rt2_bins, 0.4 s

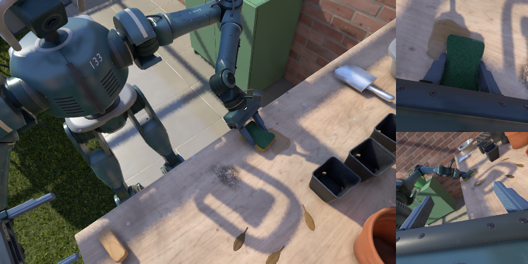R 472 -170 248, 4 99 -16, 94 -9 -32, 110. L 461 362 22, 67 14 -73, 20 -98 0, 53. Camera 722 26 688, -49 24 -84, 57 81 -10

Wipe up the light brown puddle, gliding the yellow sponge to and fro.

0 128 128 128 128 128 128 0 176 139 129 128 128 128 134
